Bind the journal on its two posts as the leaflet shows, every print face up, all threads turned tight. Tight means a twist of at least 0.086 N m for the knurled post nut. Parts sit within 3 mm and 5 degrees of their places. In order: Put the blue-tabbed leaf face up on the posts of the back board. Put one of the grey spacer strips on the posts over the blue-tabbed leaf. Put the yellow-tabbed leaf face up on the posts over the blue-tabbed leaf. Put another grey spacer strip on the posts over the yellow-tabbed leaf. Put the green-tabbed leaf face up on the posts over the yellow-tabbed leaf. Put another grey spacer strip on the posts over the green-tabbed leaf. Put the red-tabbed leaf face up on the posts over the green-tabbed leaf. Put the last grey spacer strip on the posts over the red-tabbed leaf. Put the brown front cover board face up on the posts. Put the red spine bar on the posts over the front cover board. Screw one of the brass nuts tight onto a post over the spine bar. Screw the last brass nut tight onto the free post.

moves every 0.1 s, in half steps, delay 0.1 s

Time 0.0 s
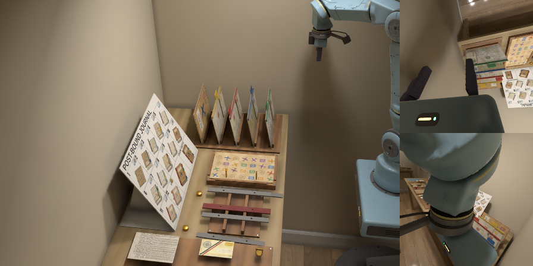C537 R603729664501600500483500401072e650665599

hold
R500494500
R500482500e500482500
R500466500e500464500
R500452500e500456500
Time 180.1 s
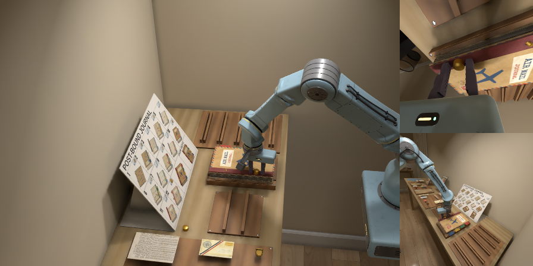C537 R535792582500600500402500520031e578680549

R503500486500384500500
R504500487500384500500
R507500490500384500500
R511500492500382500500
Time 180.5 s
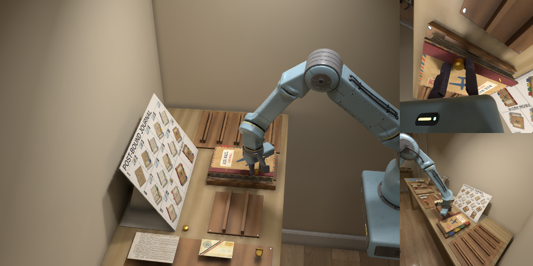C537 R536792579500600500423500436031e581678558

R513500493500384500500
R513500496500386500500
R513500499499384501500
R513500501499384501500
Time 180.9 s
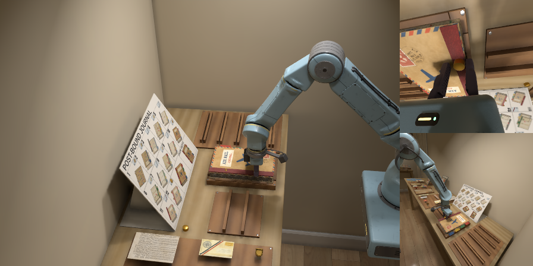C537 R539792578500600500513500401031e586676569

R514500506500384500500
R511500509500384500500
R508500511500382500500
R506500511499384501500
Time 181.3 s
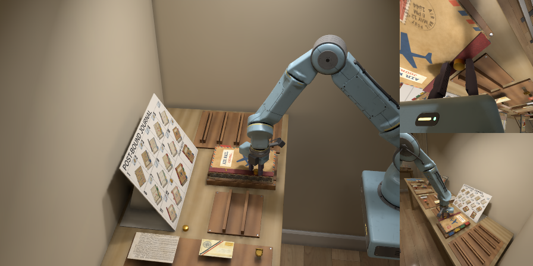C537 R541792579500600500579500439031e589676577

R503500511499386501500
R503502514499386501500
R499502513500386500500
R496500513501388501500
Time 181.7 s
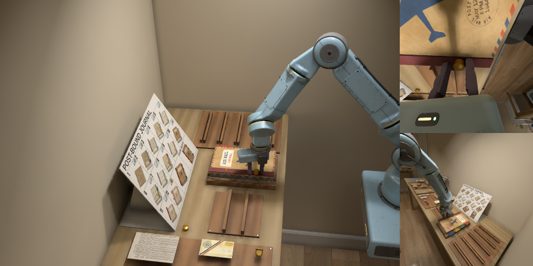C537 R542793582501600500598500522031e593678588

R493500510499392501500
R493500507499394501500e517538568
R489502503500392500500e522560591
R489500503499402501469e519566585
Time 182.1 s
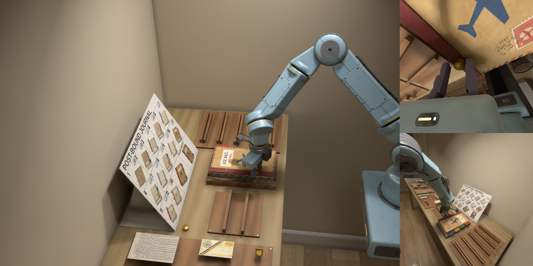C537 R540793584500600500550500587031e596684599

R492500500499444501500e511540548
hold
hold
hold
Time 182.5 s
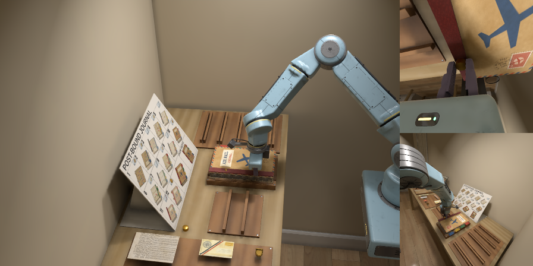C537 R539793583500600500516500599019e599693610

hold
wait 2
R504502499501546499500e487466459
R507502499500594497500e476436414
R507502496501612499500e471434397
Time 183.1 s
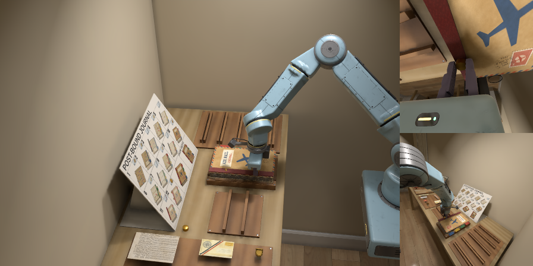C537 R539793583500600499539500592019e596686602

R506500494501614499500e476454416
R504500493501614499500e483472441
R503500494501612499500
R501500493501612499500
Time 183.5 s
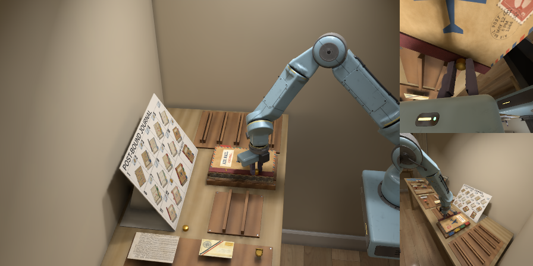C537 R541792582500600499595500531019e592679588

R499500493501616499500
R497500492501618499500
R496500493500618497500
R494500494500616497500
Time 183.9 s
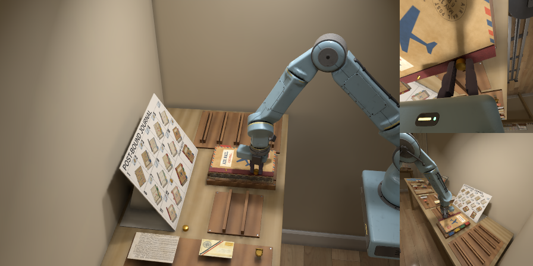C537 R541792580500600500590500456019e590676580

R493500496500618497500
R492500497501618499500
R490500499501618499500
R490500501501618499500
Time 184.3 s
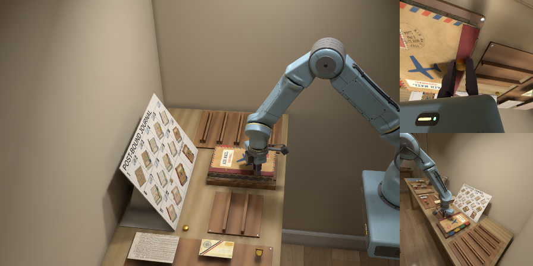C537 R539792579500600500522500403018e586676570

R492500503501616499500
R491500506500618500500
R493500507500618500500
R494500508499618499500
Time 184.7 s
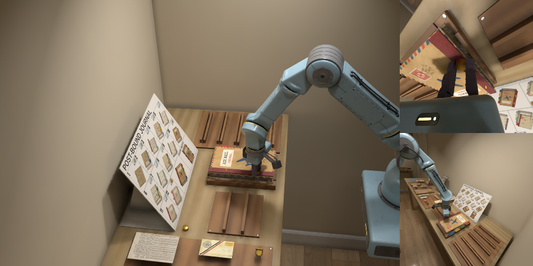C537 R537792579500600500437500422018e583676560

R497500508500616497500
R499500510501616499500
R500500508501616499500
R501500510500618500500
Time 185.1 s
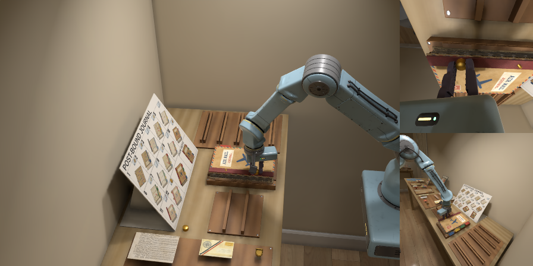C537 R536792581500600500400500499018e579679551

R503500508500618500500
R506500509500618500500
R507500507500618500500
R507500504500616500500
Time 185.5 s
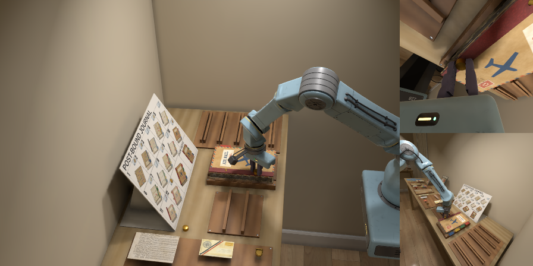C537 R537792582500600500437500578018e575683541

R508500503500618500500
R510500501500620500500
R511500500500620500500
R508500497501616499500
